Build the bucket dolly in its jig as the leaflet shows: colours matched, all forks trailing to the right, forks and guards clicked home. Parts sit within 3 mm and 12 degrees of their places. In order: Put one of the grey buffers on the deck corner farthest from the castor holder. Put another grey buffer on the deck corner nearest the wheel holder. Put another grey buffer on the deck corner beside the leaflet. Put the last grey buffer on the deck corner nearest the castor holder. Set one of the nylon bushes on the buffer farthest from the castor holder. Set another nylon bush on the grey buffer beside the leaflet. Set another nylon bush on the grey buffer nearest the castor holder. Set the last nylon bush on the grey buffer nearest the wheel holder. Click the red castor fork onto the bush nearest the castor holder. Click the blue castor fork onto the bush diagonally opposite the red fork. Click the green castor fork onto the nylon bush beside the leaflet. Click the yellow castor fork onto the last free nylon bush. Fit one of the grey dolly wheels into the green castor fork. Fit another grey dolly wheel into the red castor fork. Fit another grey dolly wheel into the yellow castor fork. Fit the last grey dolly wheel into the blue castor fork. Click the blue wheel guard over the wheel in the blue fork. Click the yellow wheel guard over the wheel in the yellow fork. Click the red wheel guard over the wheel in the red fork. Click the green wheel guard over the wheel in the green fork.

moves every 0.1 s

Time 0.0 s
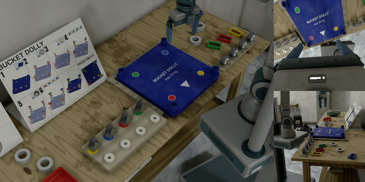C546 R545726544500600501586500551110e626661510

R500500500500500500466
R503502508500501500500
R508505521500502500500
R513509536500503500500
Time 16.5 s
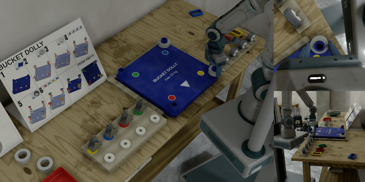C546 R589786559513599504530500405057e622661516

hold
hold
hold
R500500500500500500516
hold
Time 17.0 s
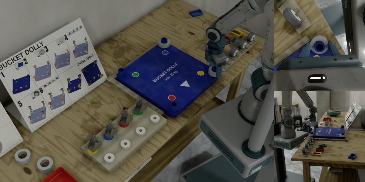C546 R589786559513599504530500405057e621662516

hold
hold
R500498500
R500487500
R500476500
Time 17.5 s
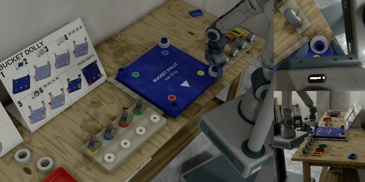C546 R589785559513599504530500405073e624661516

R500471500
R500474500
R499484500
hold
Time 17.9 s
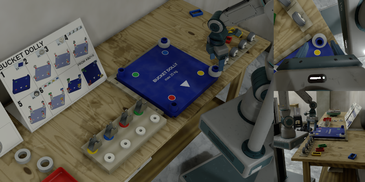C546 R589775559513599504530500405073e635661514

hold
R500500500
hold
B500500501
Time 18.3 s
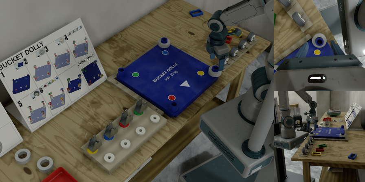C546 R589774559513599504530500405073e635661514

B500500505
B500500512
B500500521
B500500528
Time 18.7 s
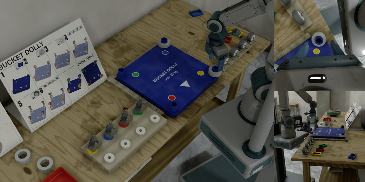C546 R587774558513599504533500405073e635661514

B500500534
B500500539
B500500545
B500500551
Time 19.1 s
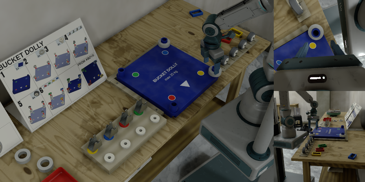C546 R581774553512599506542500409073e633661514

B500500556
B499500562
R500500499 B499500567
B500500572
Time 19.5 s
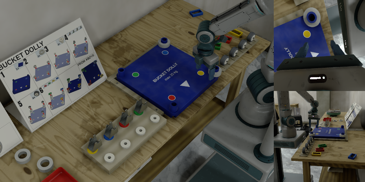C546 R573774543511599508557500418073e630661513

B500500576
B500500579
R500500500 B499500583
B500500586
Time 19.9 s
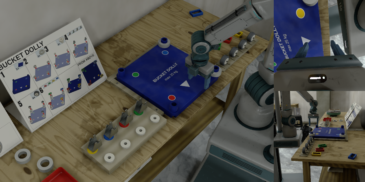C546 R564774528509599510573500432073e627661511

R499500500 B500500590
B500500592
B499500593
B499500594
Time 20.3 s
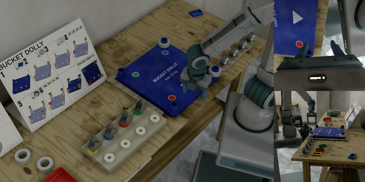C546 R558775509507599512588500452073e623661508

B500500594
B500500595
B500500594
B500500593
